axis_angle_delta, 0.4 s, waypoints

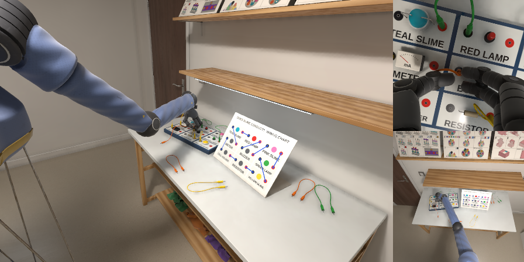R 903 -758 54, 20 -17 -97, -64 -77 0, 10, tips 0 -18 158, 15 14 158, -15 16 160. Base. Camera -502 -661 691, 90 -8 -42, -8 -100 1

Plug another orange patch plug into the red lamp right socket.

position: -0.6 0.4 0.6; rotation: 0.11 0.83 0.54 0.9; gripper: 2.2; thumb: 0.0 -0.5 0.0; index: 0.0 0.7 0.2; middle: 0.0 0.5 0.1
base: 0.0 0.0 0.1
